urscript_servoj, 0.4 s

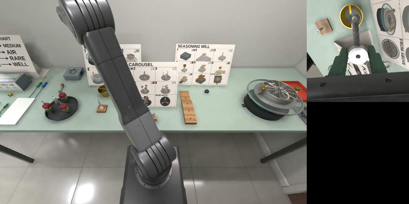R joints -36 45 49 0 86 -40, 603 320 1163, 0 0 -100, 97 -23 0, 35. Torso joints 540. Base. Head 0 50. Camera -91 2 1577, 64 0 -77, 0 -100 0
servoj([-0.6358, 0.7865, 0.8466, -0.0002, 1.5094, -0.7044])
rq_move(173)
set_torso([0.540])
set_base([0.000, 0.000, 0.0000])
set_head([-0.0012, 0.8729])

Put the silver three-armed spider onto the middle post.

servoj([-0.7817, 0.8312, 0.8670, 0.0009, 1.4435, -0.7647])
rq_move(255)
set_base([0.000, 0.000, -0.0002])
